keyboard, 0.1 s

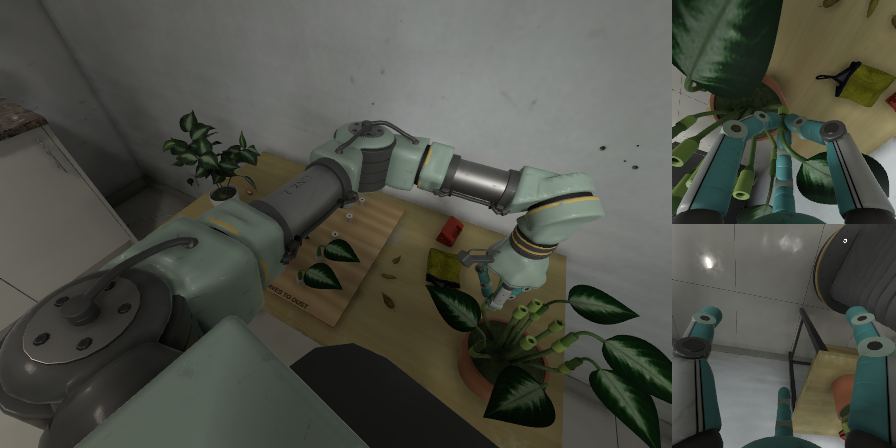R 474 500 -182, 0 100 0, -65 0 76, 142, tips 0 -82 147, 71 41 147, -71 41 147. L 303 497 280, 0 100 -3, -48 3 88, 6, tips 0 10 146, 10 -6 146, -10 -6 146. Base. Head 40 46. Camera 700, 0 72 69, 100 0 0

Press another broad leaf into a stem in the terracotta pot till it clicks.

L> f2 s1 x6 thumb 0 6 3 index 10 -6 6 middle -9 -5 5
